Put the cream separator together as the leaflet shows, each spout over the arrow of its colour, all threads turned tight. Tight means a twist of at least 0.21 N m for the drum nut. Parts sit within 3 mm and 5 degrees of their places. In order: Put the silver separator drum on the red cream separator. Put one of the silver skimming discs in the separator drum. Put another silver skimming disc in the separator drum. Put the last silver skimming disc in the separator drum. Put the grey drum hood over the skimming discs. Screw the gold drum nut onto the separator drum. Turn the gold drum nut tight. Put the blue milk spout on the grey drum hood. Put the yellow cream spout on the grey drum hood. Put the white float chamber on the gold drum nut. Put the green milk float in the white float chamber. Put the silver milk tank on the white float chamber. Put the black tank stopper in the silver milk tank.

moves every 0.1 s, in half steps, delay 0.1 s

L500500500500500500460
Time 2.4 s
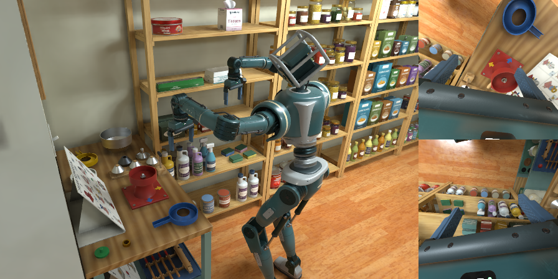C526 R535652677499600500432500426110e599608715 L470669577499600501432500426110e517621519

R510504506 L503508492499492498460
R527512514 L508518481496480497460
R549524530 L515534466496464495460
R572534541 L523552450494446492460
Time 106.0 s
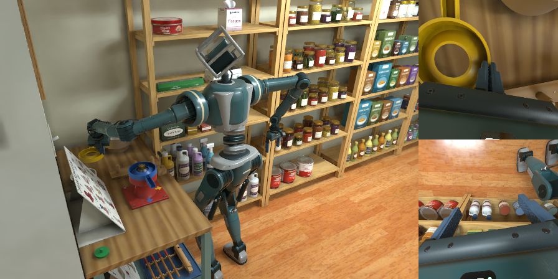C526 R608752721500600500428500431110e636629702 L352719647498594534600500506003e408653579

L572462424502542499500
L572462422502540499500
L572462422499540498500
L572462422499540498500
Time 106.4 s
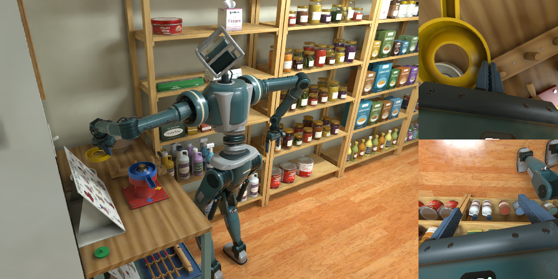C526 R608752721500600500428500431110e636629702 L366712632506594534598501480003e414644566

L572462422501540497500
L571464420501540497500
L572462422502540499500e560446454
L570462423502540499500
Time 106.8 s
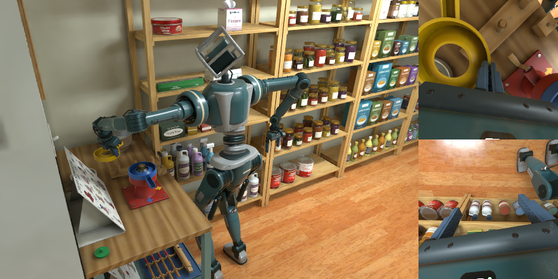C526 R608752721500600500428500431110e636629702 L383703614517594529586500449003e428628553

L571462420502540499500
L571464420499540498500
L569462421499540498500
L569462421501542497500
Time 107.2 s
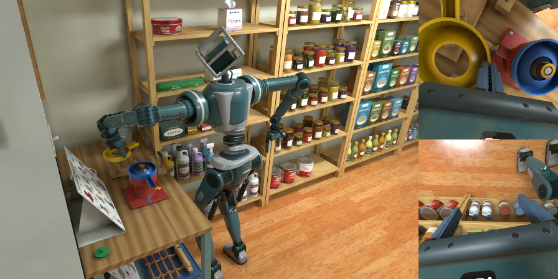C526 R608752721500600500428500431110e636629702 L397697599524594524570500429003e439621547

L571462420502542499500e577470477
L571462420502540499500e581474479
L569462421502538499500e582472486
L564464425499536498500e577476490
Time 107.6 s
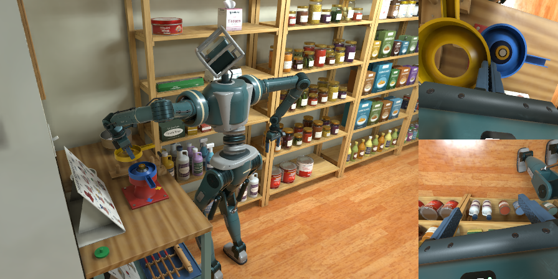C526 R608752721500600500428500431110e636629702 L413688581531594515543501410003e460612542

L557468433499534498500
L540476450502526499500
L525486468502516499500
L513494485
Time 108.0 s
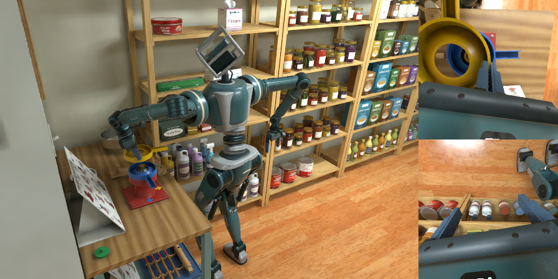C526 R608752721500600500428500431110e636629702 L423683570533594509525501403003e471609541

hold
L500498500
hold
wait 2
L505516496501498502500
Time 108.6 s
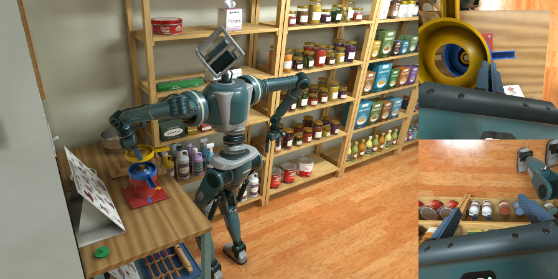C526 R608752721500600500428500431110e636629702 L423683569533594509525500403003e472609541

L512534492502494504500
L515548489503492505500
L515552489501492506500
L510550493
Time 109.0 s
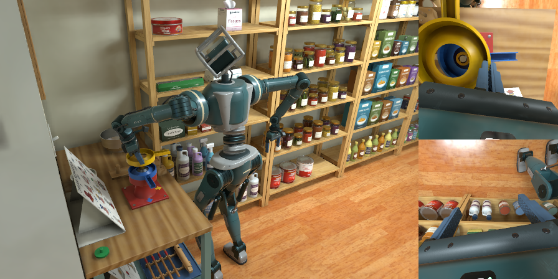C526 R608752721500600500428500431110e636629702 L425689568531594511528502404003e474610540

L504542498501498502500
L500532500e491516495
L499524498
hold
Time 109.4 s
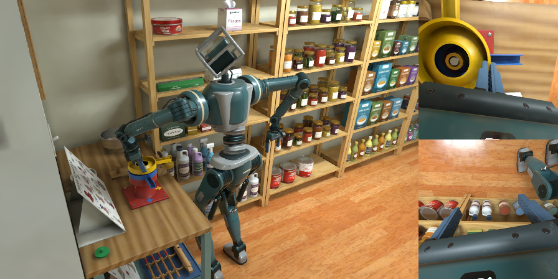C526 R608752721500600500428500431110e636629702 L426699567529595512531502405003e473613539

hold
hold
L501504502500496500500
L504504503500492500500
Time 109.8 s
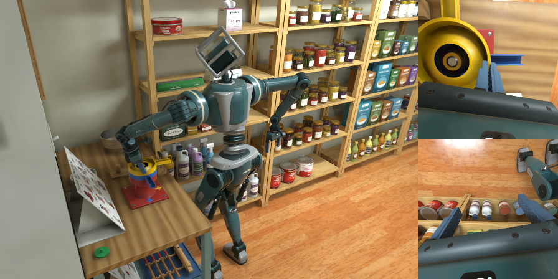C526 R608752721500600500428500431110e636629702 L426700567529595512531503405003e473613539

hold
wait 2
L501504502500500500511
hold
hold
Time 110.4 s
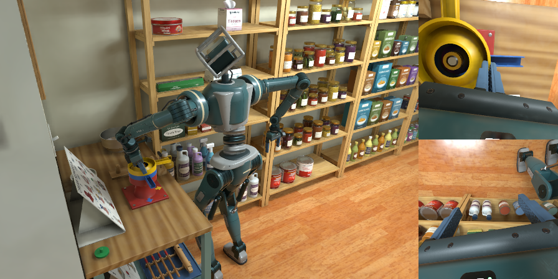C526 R608752721500600500428500431110e636629702 L427700567529595513534502406003e473613539

L501504502501500502500
hold
hold
hold
hold
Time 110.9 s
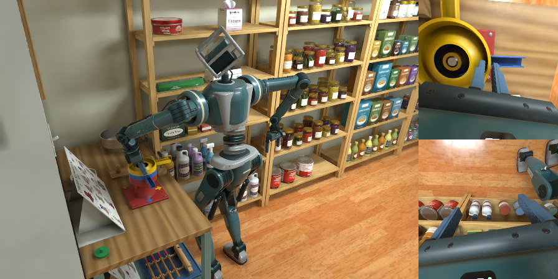C526 R608752721500600500428500431110e636629702 L427700567529595513534503406014e473613539

L500488500
L500468500
L493446503500506500540
L480428509500518500540
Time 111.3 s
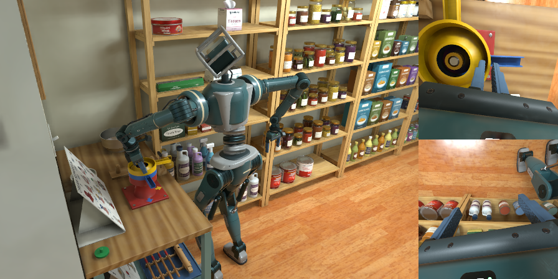C526 R608752721500600500428500431110e636629702 L427696567529595513534503406014e475611540

L455434521499536498540
L427462537499556498540
L407488546499568498540e379530511
L401500549499572498540e375544517
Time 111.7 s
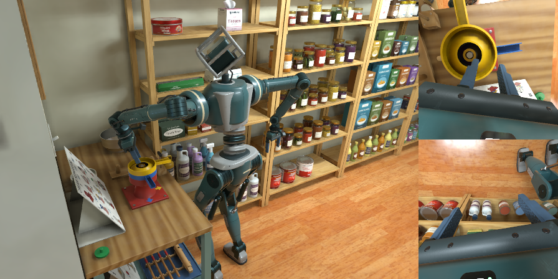C526 R608752721500600500428500431110e636629702 L415685573531595502503502400046e459613542

L401502549499572498533
L401502549499572498500
L400502550500572500500
L400502550500572500500
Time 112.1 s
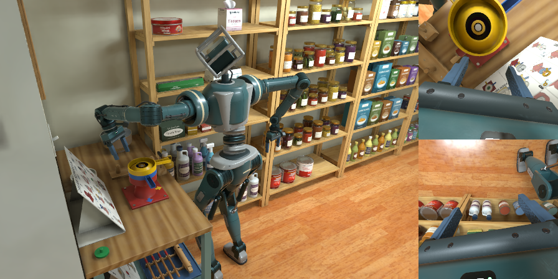C526 R608752721500600500428500431110e636629702 L397685582530594487457501410078e440620547

L398502551500572500500
L398502551498572501500
L396502551498574501500
L396502551498574501500
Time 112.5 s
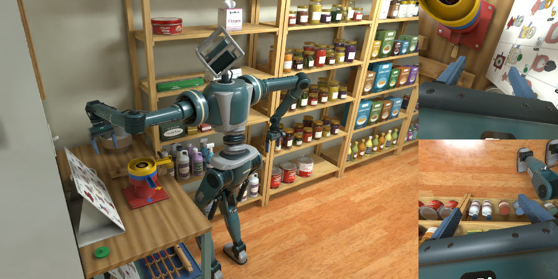C526 R608752721500600500428500431110e636629702 L375685592520594474417502444084e421635558

L396500551498572501500
L396500551498572501500
L397506553499572503500
L399520552499572503500
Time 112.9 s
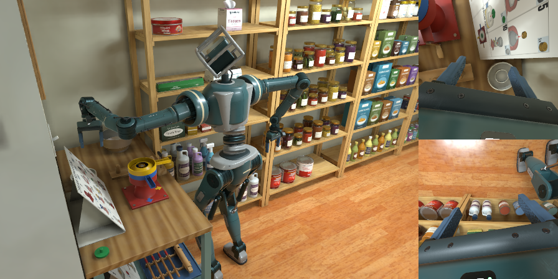C526 R608752721500600500428500431110e636629702 L353685603504594467400502494084e409648576

L412546544499564503500
L435576531499550503500e490516536
L458598518500536504500
L476606509500524504500
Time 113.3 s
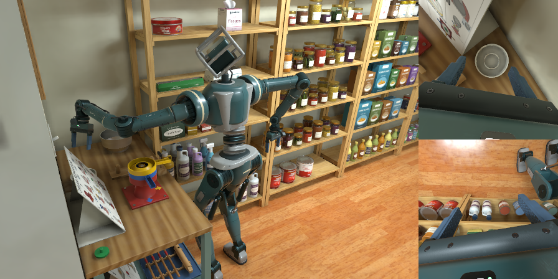C526 R608752721500600500428500431110e636629702 L335695612489594468407502538084e404652589

L488606503501514502500
L494602501501510502500
L497582499
L499556498501504502500
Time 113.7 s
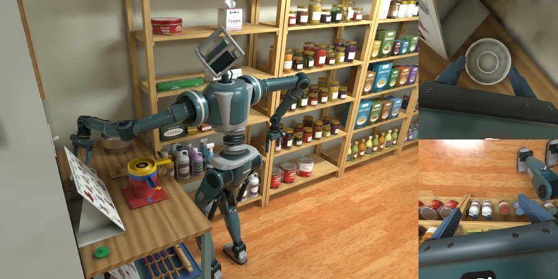C526 R608752721500600500428500431110e636629702 L331719614483594470413500550084e405660592

L500530500
hold
L500502500
hold
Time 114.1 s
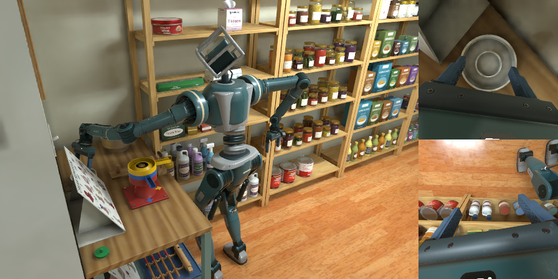C526 R608752721500600500428500431110e636629702 L331725614482594471414500551084e405662593

hold
L495514498
L490530498497500499500
L491544500
L494550501
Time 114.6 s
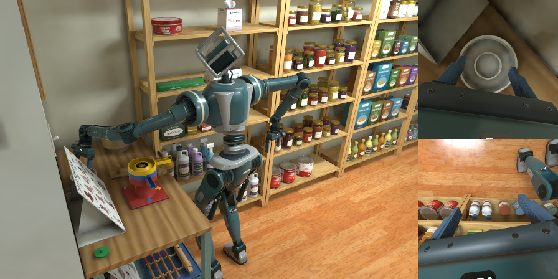C526 R608752721500600500428500431110e636629702 L330728613483594470414500551084e405663595

L497544499
L500530500
L502514499
hold
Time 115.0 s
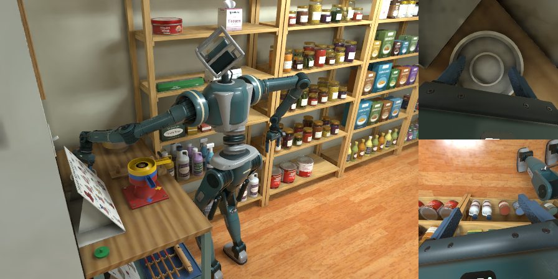C526 R608752721500600500428500431110e636629702 L329737613483594470414501551084e405667600

L500500500
L500500500500500500469
hold
L500500500
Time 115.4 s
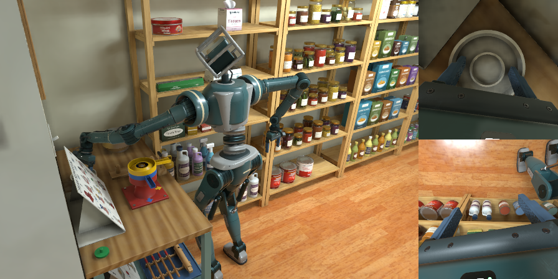C526 R608752721500600500428500431110e636629702 L330737613483594470414500551078e405667600

hold
hold
hold
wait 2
L498480501
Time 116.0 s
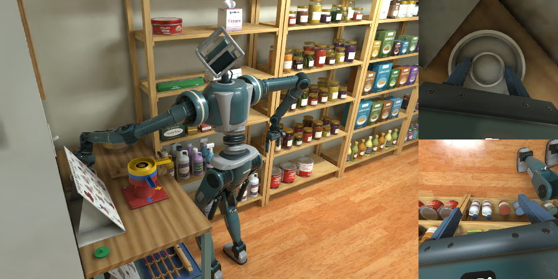C526 R608752721500600500428500431110e636629702 L330737613483594470414501551065e405667600

L495454503
L486424513
L475404523
L474392525
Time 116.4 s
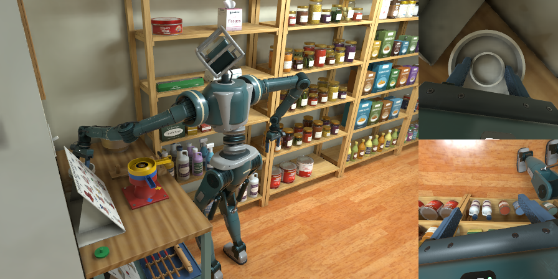C526 R608752721500600500428500431110e636629702 L327723616483594470414500551065e403662600

L481390520500498500500
L494388510500496500500
L511388499500492500500e495456480
L535396490498484501500e502464457
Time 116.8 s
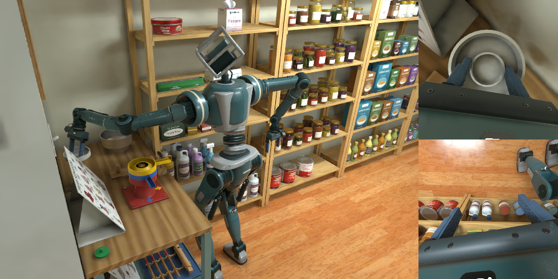C526 R608752721500600500428500431110e636629702 L325702618483594470413500549065e401655603

L559410483500478500500e508474441
L581432479500474500500e518484425
L598454474500468500500
L610476470499464498500
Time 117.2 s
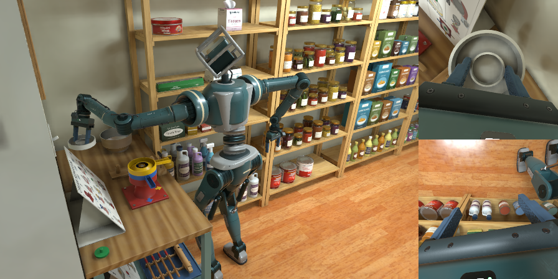C526 R608752721500600500428500431110e636629702 L339685615487594467406499535065e403649590

L614490470501464497500
L614498470499464498500
L613500469499464498500
L614500466501464497500
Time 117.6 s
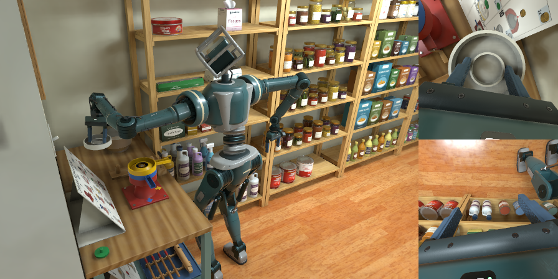C526 R608752721500600500428500431110e636629702 L363682609496594465400499510065e410645573

L613500462501464497500
L610500457501464497500e558442435
L608500453501464497500e568444437
L606500448502462499500e576444442
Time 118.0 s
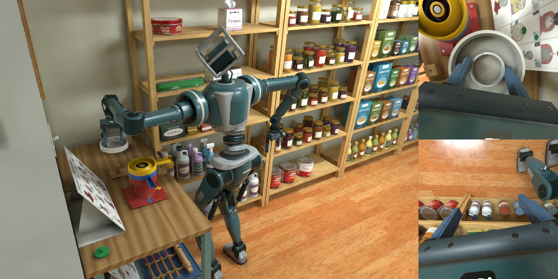C526 R608752721500600500428500431110e636629702 L386682600506594465401500484065e421634558

L603500442502462499500e588432447
L595500439501466497500e594428456
L584498443499470498500
L560498458500476500500
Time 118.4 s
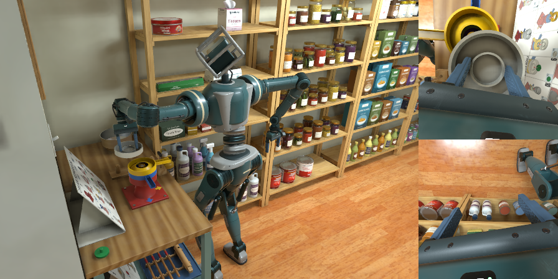C526 R608752721500600500428500431110e636629702 L409682587515594468410500457065e444618545

L538500473502484499500
L518500487
hold
hold
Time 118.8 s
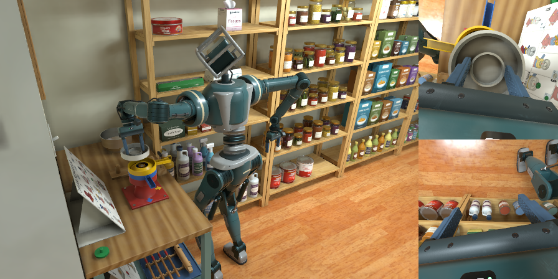C526 R608752721500600500428500431110e636629702 L414682583518594470413501451065e451615543

hold
L513508494
L525520488
L533530486502500499500
L532536487
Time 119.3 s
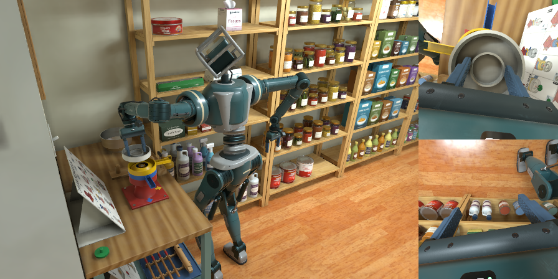C526 R608752721500600500428500431110e636629702 L418685582518594470413501451065e455614543

L522538490
L509536496
L502530499
L500522500
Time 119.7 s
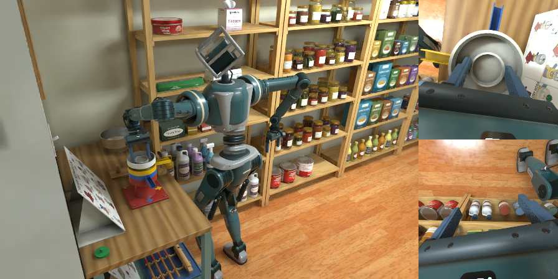C526 R608752721500600500428500431110e636629702 L422692580518594471413502451065e456613542

L500512500
hold
hold
L500504500500500500512
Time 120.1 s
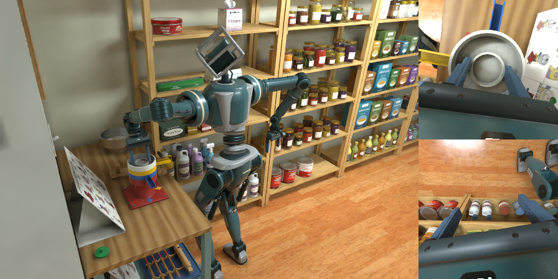C526 R608752721500600500428500431110e636629702 L422695580518594471413502451065e454614543

hold
hold
hold
L500488500
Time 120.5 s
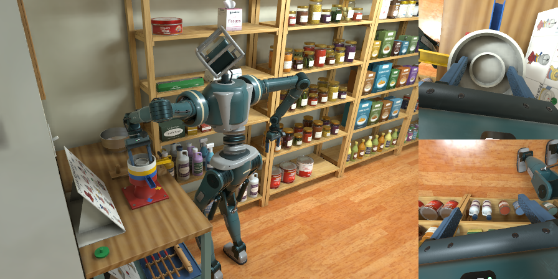C526 R608752721500600500428500431110e636629702 L422696580518594471413502451077e454614543

L500470500
L498456492500490500460e523496493
L498452477499470498460e530494493
L494462459496452497460e529490495
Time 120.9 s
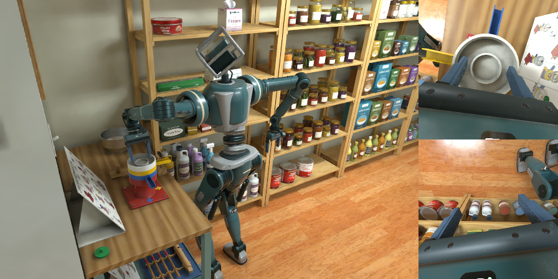C526 R608752721500600500428500431110e636629702 L421687578521594473418502443067e459612542

L493484448495438498500e523492498
L493498443494430496500e516488501
L493500443496428495500e513490500
L491500444497428495500e511496499
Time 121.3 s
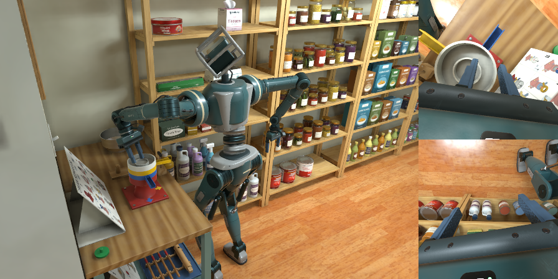C526 R608752721500600500428500431110e636629702 L420685568533593482449502414036e462611542

L491500444497430495500
L490500445497430495500
L489500448498430496500
L489500448498428496500
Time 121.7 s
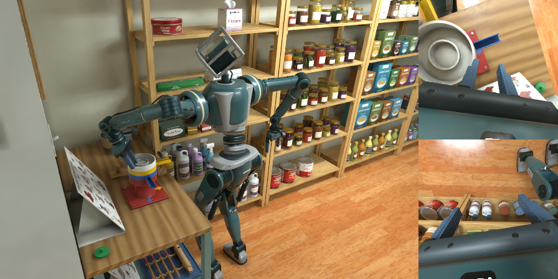C526 R608752721500600500428500431110e636629702 L418685556542591502500502400036e463610542

L488500446497428495500
L486500447500430496500
L484500448500430496500
L483500446502430495500
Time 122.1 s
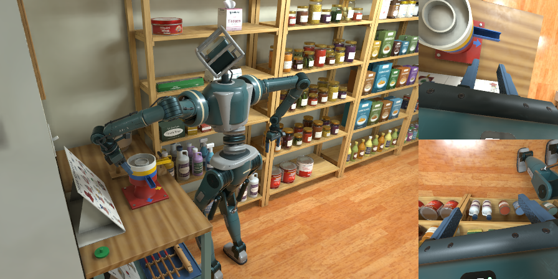C526 R608752721500600500428500431110e636629702 L415685545538589524551501414036e463611541

L481500447503430496500
L481500447502430499500
L481500445501430497500
L478500444504428498500
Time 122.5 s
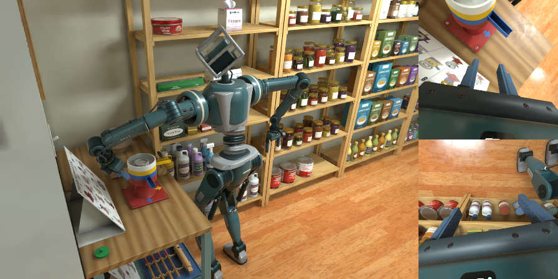C526 R608752721500600500428500431110e636629702 L411685533523587543588501452036e463615540

L478502444504430498500
L477500442504430500500e510534489
L477500442504428500500e518542487
L478500440503428501500e523542487
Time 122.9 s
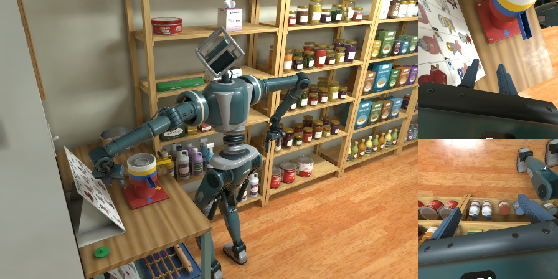C526 R608752721500600500428500431110e636629702 L405685519494585553600501510036e464623537

L477502438503430501500e522544490
L476500436504428503500e523536492
L476500436504428503500
L478500435502430504500
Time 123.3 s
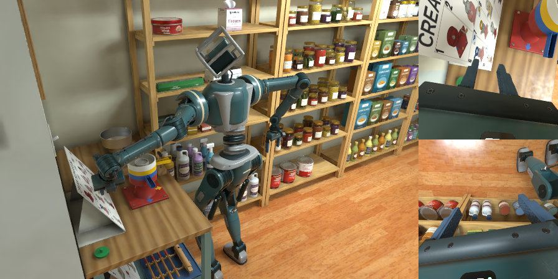C526 R608752721500600500428500431110e636629702 L401685507470583547584500554036e468630536

L477500433502430504500e525520497
L479506432503428505500e529520495
L481520432503428505500e529512500
L485546441500434504500e522514496
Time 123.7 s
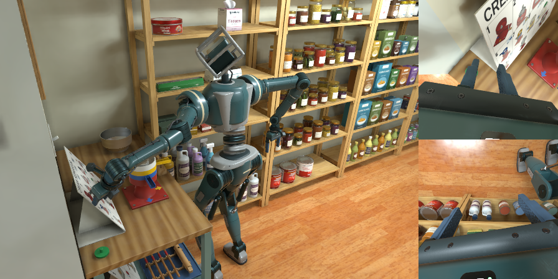C526 R608752721500600500428500431110e636629702 L397686493448581527546500589036e472633535

L488578455499446503500
L493600470499462503500
L495608485499474503500
L498606492498482501500
